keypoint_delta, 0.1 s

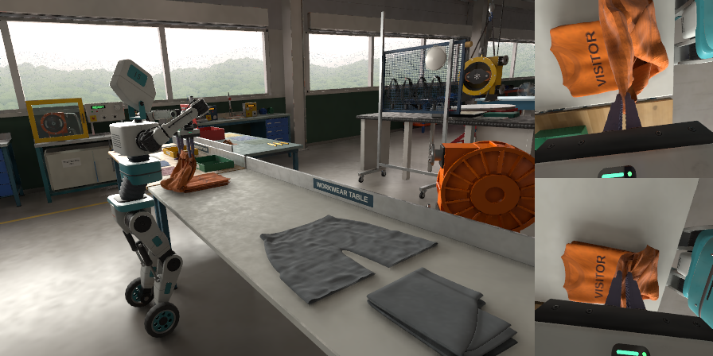R -509 387 2139, 0 100 0, -84 0 -54, 10. L -617 386 2307, 0 100 0, -84 0 -54, 7. Base. Camera 1417, -1 25 97, 100 5 0

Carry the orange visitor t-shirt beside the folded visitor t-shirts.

R514514509495500497503500501 L515514510503500500495500495 B500500500
